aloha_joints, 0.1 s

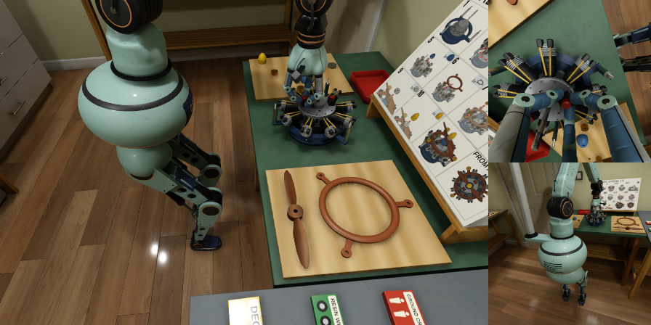R joints 23 22 117 6 34 -147, 381 -167 906, 0 0 -100, -50 87 0, 14, tips 0 -19 146, 7 4 142, -15 8 146. Torso joints 269. Base. Camera 194 -765 1342, 3 67 -74, 100 -8 -4
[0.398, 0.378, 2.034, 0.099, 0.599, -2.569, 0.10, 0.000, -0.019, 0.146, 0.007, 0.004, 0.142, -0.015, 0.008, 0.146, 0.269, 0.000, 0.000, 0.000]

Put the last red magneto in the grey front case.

[0.399, 0.387, 2.035, 0.098, 0.594, -2.570, 0.00, -0.001, 0.002, 0.135, -0.003, -0.002, 0.135, 0.006, -0.014, 0.128, 0.269, 0.000, 0.000, 0.000]
